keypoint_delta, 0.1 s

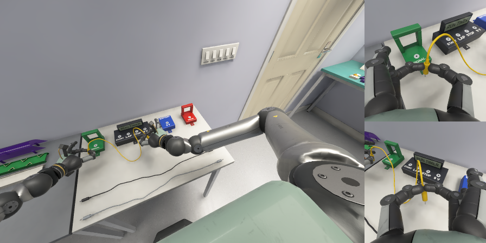R -184 541 418, -70 42 58, 61 -7 79, 0, tips 0 -12 129, 23 87 140, 0 4 132, -23 86 141. L -472 595 357, 12 47 88, 98 6 -16, 4, tips 0 14 128, 23 -77 146, 0 -8 130, -23 -77 145. Base. Camera 1477, 0 73 68, 100 0 0

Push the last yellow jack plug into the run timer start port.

R457504481511479528515479525t500515490i500498501m500477480r500499500 L509509507471479515479480509t500482487i500499499m500526479r500499500 B500500500
